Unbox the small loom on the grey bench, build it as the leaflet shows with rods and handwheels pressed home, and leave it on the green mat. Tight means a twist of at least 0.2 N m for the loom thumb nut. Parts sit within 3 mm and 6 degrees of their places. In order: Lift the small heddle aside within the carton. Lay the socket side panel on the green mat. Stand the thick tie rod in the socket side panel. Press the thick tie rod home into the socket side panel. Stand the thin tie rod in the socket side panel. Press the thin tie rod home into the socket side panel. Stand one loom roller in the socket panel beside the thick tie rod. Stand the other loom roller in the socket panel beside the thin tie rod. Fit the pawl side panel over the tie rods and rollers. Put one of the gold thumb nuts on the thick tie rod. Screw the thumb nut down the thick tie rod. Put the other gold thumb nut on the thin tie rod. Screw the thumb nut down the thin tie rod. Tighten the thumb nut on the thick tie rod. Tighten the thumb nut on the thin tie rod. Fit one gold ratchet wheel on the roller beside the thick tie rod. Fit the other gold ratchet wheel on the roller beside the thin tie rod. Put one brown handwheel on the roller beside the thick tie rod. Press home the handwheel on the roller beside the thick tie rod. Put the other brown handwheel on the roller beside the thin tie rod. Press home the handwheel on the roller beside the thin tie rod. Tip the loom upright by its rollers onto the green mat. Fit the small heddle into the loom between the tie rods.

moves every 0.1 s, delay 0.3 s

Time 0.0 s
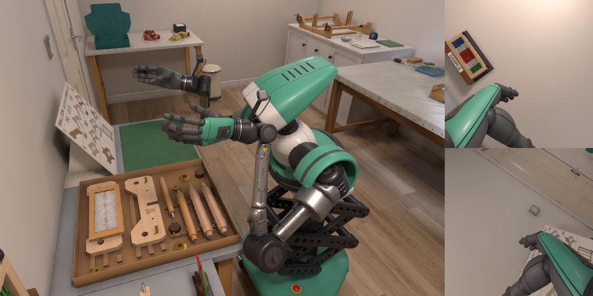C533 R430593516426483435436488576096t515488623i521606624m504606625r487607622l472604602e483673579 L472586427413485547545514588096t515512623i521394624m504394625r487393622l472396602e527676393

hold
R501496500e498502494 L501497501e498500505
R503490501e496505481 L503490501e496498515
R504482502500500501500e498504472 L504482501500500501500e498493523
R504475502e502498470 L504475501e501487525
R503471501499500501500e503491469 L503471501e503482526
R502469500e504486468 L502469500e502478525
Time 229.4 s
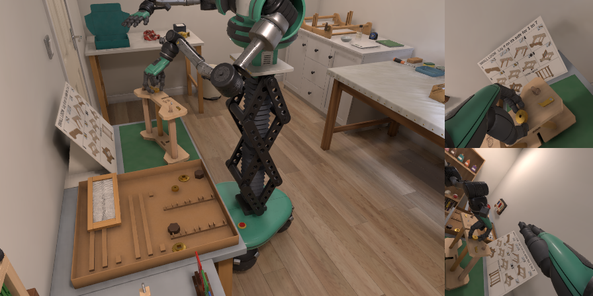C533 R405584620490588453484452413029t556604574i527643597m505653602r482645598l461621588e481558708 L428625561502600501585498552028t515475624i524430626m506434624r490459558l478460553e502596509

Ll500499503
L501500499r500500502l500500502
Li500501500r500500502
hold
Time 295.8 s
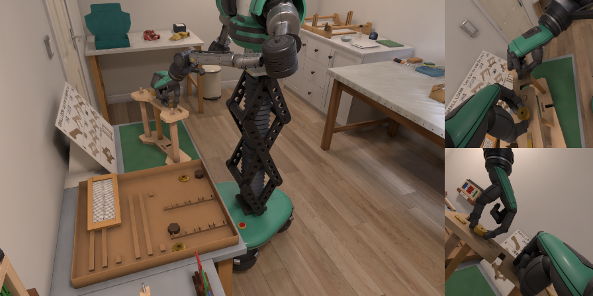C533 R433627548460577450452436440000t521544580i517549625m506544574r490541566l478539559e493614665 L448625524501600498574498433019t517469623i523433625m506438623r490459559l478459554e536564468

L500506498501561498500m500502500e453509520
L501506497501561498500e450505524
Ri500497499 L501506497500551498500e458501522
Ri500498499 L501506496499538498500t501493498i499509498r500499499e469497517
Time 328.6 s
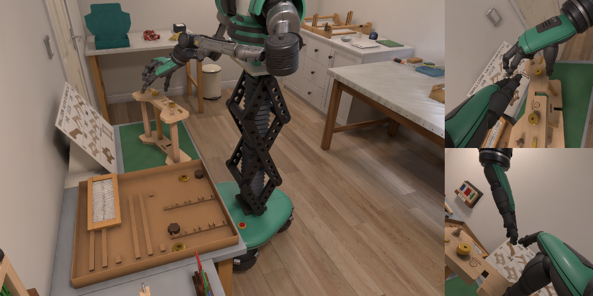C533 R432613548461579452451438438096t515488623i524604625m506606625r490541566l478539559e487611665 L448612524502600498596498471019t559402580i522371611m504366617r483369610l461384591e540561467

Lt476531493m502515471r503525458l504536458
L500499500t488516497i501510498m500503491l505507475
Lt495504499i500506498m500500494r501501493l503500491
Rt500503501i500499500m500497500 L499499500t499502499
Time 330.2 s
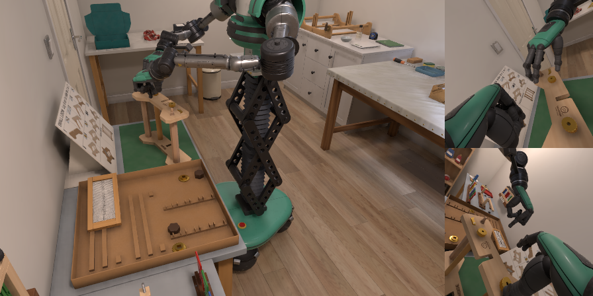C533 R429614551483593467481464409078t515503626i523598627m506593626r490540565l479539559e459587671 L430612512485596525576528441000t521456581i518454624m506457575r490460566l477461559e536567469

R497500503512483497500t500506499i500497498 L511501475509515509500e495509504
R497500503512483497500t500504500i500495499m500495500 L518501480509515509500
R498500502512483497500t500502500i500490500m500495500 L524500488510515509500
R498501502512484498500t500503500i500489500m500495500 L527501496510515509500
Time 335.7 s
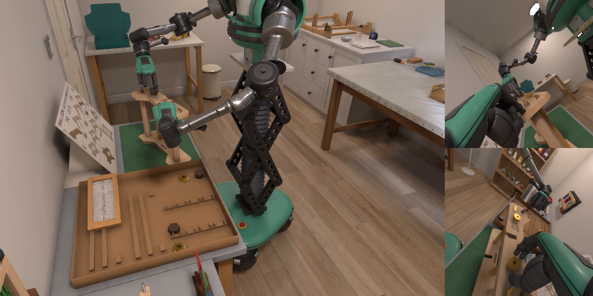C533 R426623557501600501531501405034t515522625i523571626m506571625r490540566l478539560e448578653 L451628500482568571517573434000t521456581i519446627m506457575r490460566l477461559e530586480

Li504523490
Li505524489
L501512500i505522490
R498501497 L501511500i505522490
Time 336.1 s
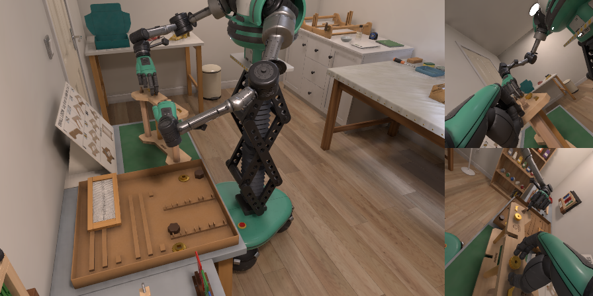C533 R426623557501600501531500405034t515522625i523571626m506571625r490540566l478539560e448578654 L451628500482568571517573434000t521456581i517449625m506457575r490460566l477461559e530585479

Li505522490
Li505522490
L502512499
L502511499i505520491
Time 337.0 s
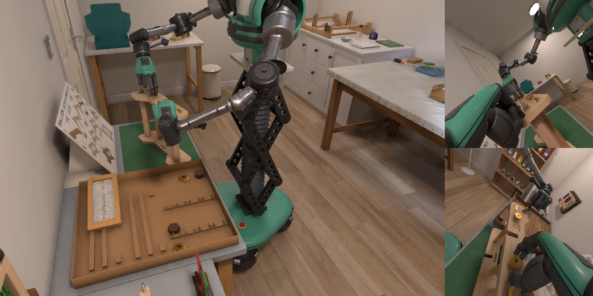C533 R425624556502600501531500405034t515522625i523572626m506571625r490540566l478539560e448578653 L451627501483568571517573434000t521456581i517453624m506457575r490460566l477461559e530585479

R499503498 L502511499
R499503498 Li504517492
R499503498
R499504499
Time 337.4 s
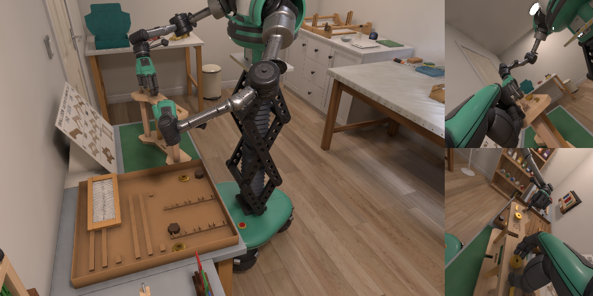C533 R426624556502600501531500405034t515522625i524571625m506571625r490540566l478539560e448579653 L451627501483569571517573434000t521456581i517454624m506457575r490460566l477461559e530585479

R499501498i499500501 Li504517492
R499500499
hold
Li504516492
Rt500500499 Li503516493
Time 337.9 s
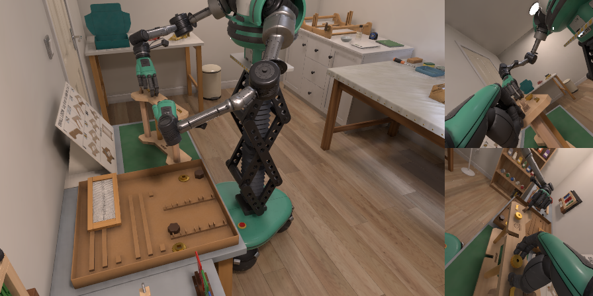C533 R426625556502600501531500405034t515522625i524572626m506571625r490540566l478539560e448579653 L451627501483569571517573434000t521456581i517454624m506457575r490460566l477461559e530585479

Li503515493
hold
Li503515493
Rt500500501
Li503515493
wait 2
R499500498 L501510500
R499500496
R500500494t500504500i500496500m500497500
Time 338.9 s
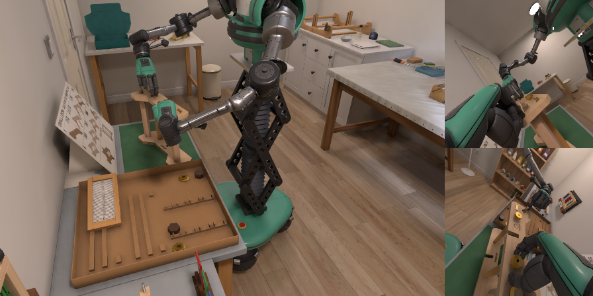C533 R426625556502600501531500405034t515522625i523572626m506571625r490540566l478539560e448579653 L451627500483569571517573433000t521456581i517452625m506457575r490460566l477461559e530585479

Rt500506500i500494500m500491500
Rt500506500i500494500m500495500 Li503515493
Rt500506500i500493500m500494500
Rt500505500i500496500m500496500
Rt501512496i499493497m500494497r500500499l500500499
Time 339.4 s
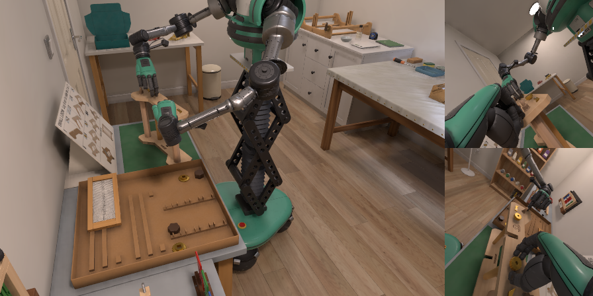C533 R426624555502600501531500405025t515527625i523567626m506566626r490540566l478539560e448579652 L451627500483569571517573434000t521456581i517452624m506457575r490460566l477461559e530585479

Rt502525490i498487495m500489494r500500497l501500497
Rt502527489i498486495m500488494
R499500498t502523492i498488496m500490496r500500497l501501497
Ri498487496r500500497 Li503516493
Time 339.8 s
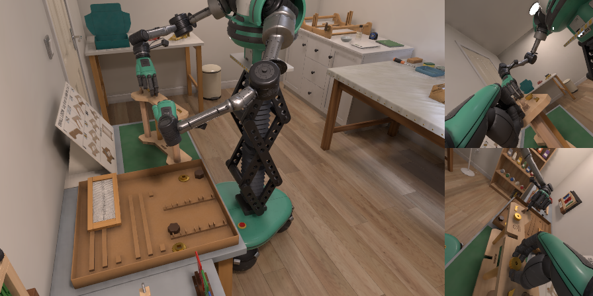C533 R426624555502600501531500405019t516529625i524565626m506563625r490540566l478539559e448579652 L451628500483569571517573433000t521456581i517452625m506457575r490460566l477461559e530585479

R499500498500501500500r500500497l500500498
R499500499500507500500r500500497l500500498
R499500499500514500500 Li503515493
R499500499500518500500r500501497l500501498 Li503514494
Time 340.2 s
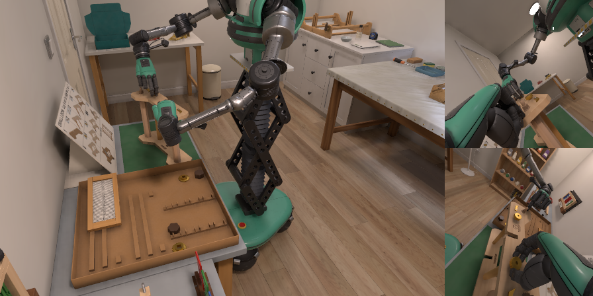C533 R426625555502600501531500405018t516530624i524564625m506563625r490540562l479540556e448579652 L451628500483569571517573434000t521456581i517452624m506457575r490460566l477461559e530585479

R500500499500520500500
R500500498501520500500
R500500498501519500500i498488496r499501498l500501498
R499500498501519500500
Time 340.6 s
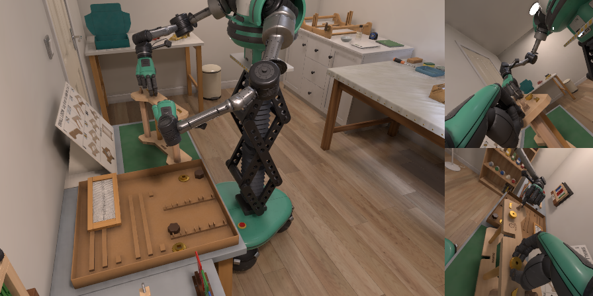C533 R426624555502600500512500401018t514530624i524564625m506563625r490541558l479540553e449579656 L451627500483569571517573433000t521456581i517453624m506457575r490460566l477461559e530585479

R499500499500520501500 Li503513494
R499500499500520501500t504523492r500502499
R499500499500520500500
R499500498501519500500
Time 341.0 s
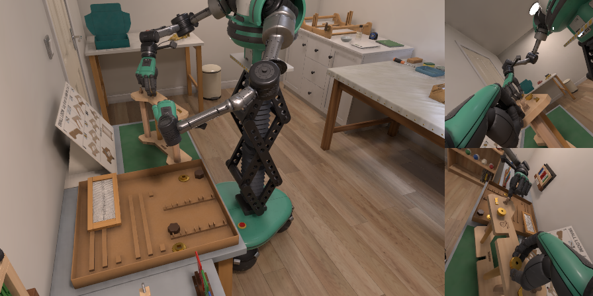C533 R426624555502600501485501401018t514530624i524564625m506563625r490541556l478542551e450580659 L451627500483569571517573433000t521456581i517453624m506457575r490460566l477461559e530585479

R499500498501519500500e500501498 Li503515493
R500500498501519500500
R499499499500519500500 Li503514494
R500500498500512500500t505523492 Li503514494
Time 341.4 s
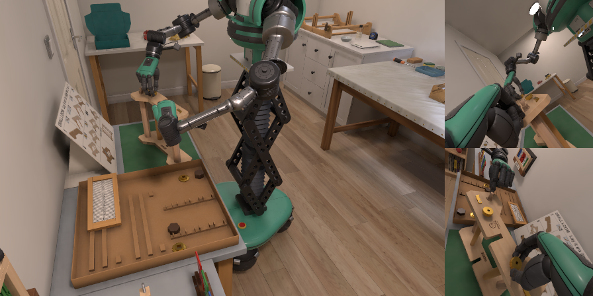C533 R426625555502600500459501409018t514530624i524564625m506563625r490543556l478542551e451581659 L451628500483569571517573433000t521456581i517452624m506457575r490460566l477461559e530585479

R499500498 Li503515493
Li503515493
hold
Li503515493
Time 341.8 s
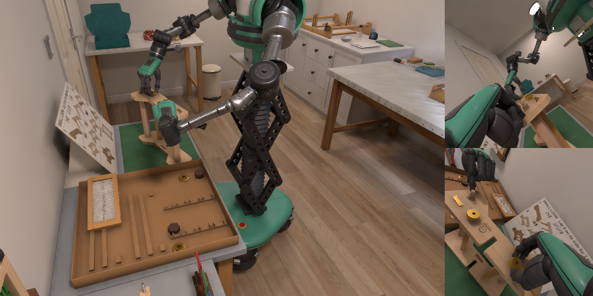C533 R426625555502600500441501420018t515530624i524564625m506563625r490543556l478542551e451582658 L451628500483569571517573433000t521456581i517452625m506457575r490460566l477461559e530585479

Li503516493
hold
R500500500 Li503515494
hold
Li503513494
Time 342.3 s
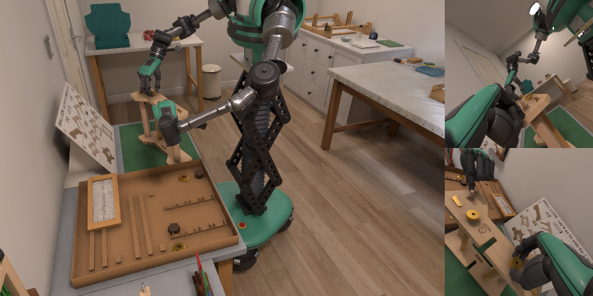C533 R426625555502600500441501419018t515530624i524564625m506563625r490543556l478542551e451582658 L451627500483569571517573433000t521456581i517452624m506457575r490460566l477461559e530585479

Li503514494
Li503513494
R499500498501505500500
R499500498501512500500 Li502512495
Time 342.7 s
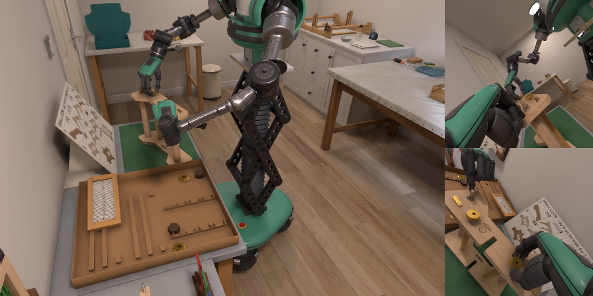C533 R426625555502600500441501419018t516530624i524564625m506563625r490543556l478542551e451582658 L451627500483569571517573433000t521456581i517453624m506457575r490460566l477461559e530585479

R499500498501517500500 Li502512495
R499499498501519500500
R499499498501519500500
R499500498501519500500 Li500512495
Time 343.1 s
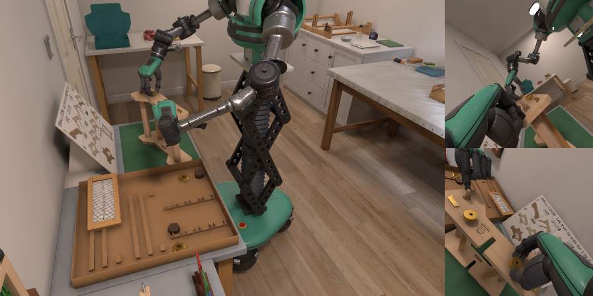C533 R426625555502600501433502426018t516530624i524564625m506563625r490543556l478542551e451584656 L451627500483569571517573433000t521457581i519454624m506457575r490460566l477461559e530585479

R499500498500518500500t505526490i497486495m499488495
R499499498501518500500t506529488i497484495m499487494 Li501511495
R499499498501518500500t505523492i497487496m499490496e500502485 Li501511495
R499499498501519501500t504524490i498486495m500490495 Li502512495
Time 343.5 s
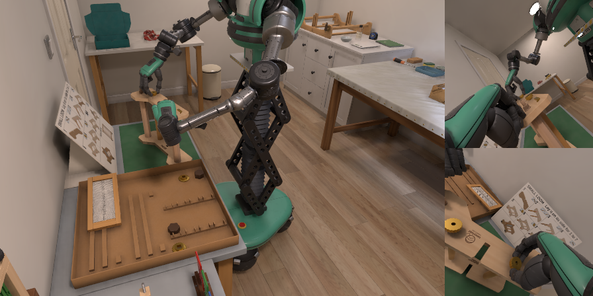C533 R426625555502600501416502446018t516530624i524564625m506563625r490543556l478542551e452586651 L451627500483569571517573433000t521456581i519453624m506457575r490460566l477461559e530585479

R499500499501519501500t503523492i498487496m500491496
R500500499501518500500 Li501511495
R499499499501514500500t502524491i497486495m500490496 Li500510495
R499499498500508500500t502523492m500491496 Li501510496
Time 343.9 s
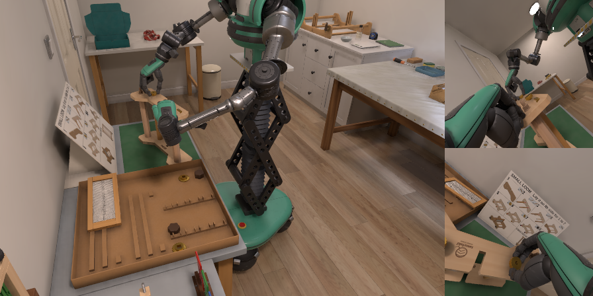C533 R426624555502600501405502470018t517530624i524564625m506562625r490543556l478542551e453588645 L451627500483569571517573433000t521457581i519454624m506457575r490460566l477461559e530585479

Ri498487496 Li500510495
hold
hold
hold
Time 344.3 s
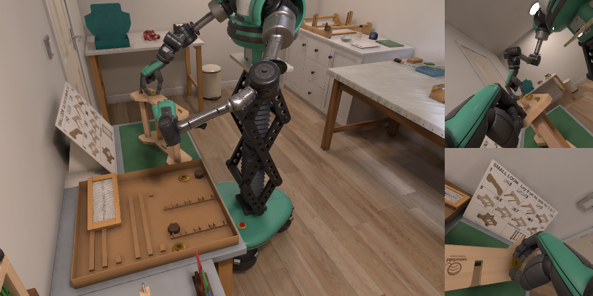C533 R426625555502600501401502486018t516530624i523564625m506562625r490543556l478542551e454589642 L451627500483569571517573433000t521456581i520453624m506457575r490460566l477461559e530585479

Li503513494
L501510501
hold
Li502513495
hold
Li503514494
R499498499500499500500 Li503514494
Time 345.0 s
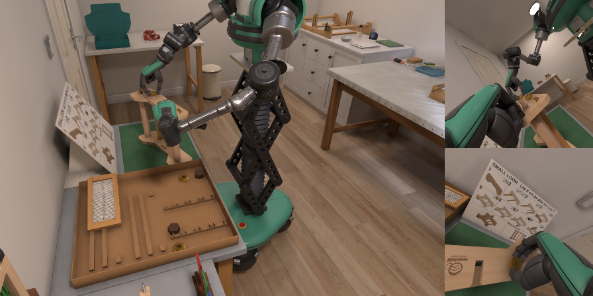C533 R426625554502600501401502486018t516530624i524564626m506562625r490543556l478542551e454589642 L451628500483569571517573434000t521456581i517451625m506457575r490460566l477461559e530585479

R500498499500494500500
R500499499500489500500t501517494i498490497m500493497 Li503514494
R500499499500491500500t500506498i499496499m500498499 Li503515494
Rt499499500i500501500m500501500
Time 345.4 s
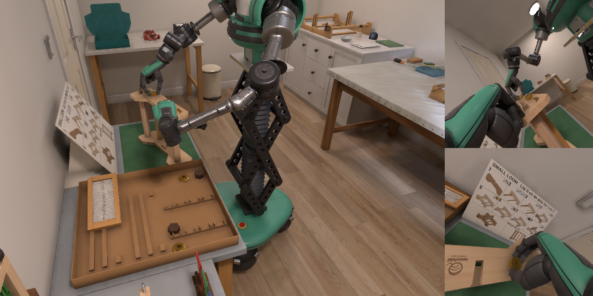C533 R426624554502600501401502485018t517530624i524564626m506562625r490543556l478542551e453589643 L451628500483569571517573434000t521456581i517451625m506457575r490460566l477461559e530585479

Rt500499500m500501500 Li503514494
Rt500499500i500502500m500502500
Rt500498500i500502500m500502500 L501511500
Rt500495500i500505500m500506500r500499501l500499501
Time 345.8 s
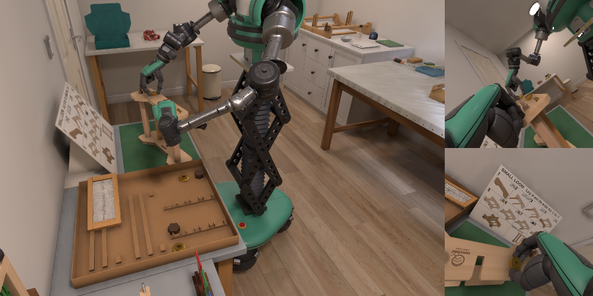C533 R426624555501600501403502475022t517528624i524566626m506564625r490543556l478542551e453588645 L451628500483569571517573433000t521456581i517452624m506457575r490460566l477461559e530585479

Rt499495500m500507500r500499502
Rm500505500r500498506l501498505
Rm500501500r500499504l501499504 Li503515494
Rr500497504
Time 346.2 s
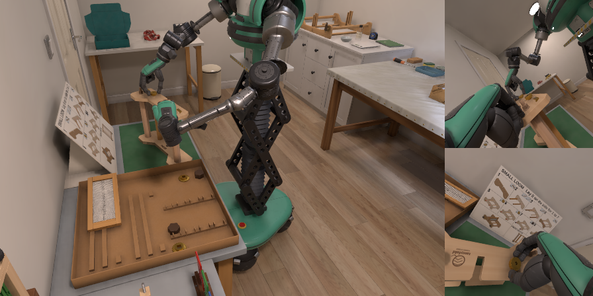C533 R426624554501600501403502475030t517525624i524570626m506569625r490542556l478541551e453588644 L451628500483569571517573434000t521456581i517451625m506457575r490460566l477461559e530585479

Rt499500500r500498503l500500502
Rr500499503
Rl500500502 Li503515494
Rr500500502
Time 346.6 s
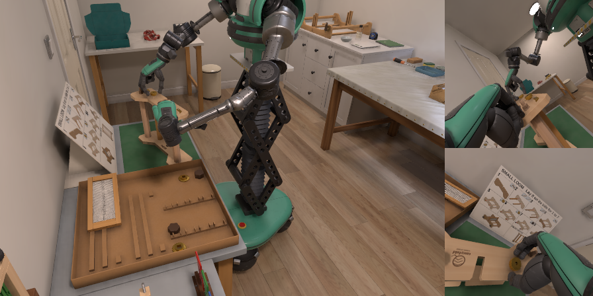C533 R426624555501600501403502476034t516522624i524571626m506571625r490540562l479540555e453588644 L451628500483569571517573434000t521456581i517451625m506457575r490460566l477461559e530585479

Rr500500502l500500502
Rr500501501 Li503514494
R498501499r500501501
R498502499l501500501 Li503513495
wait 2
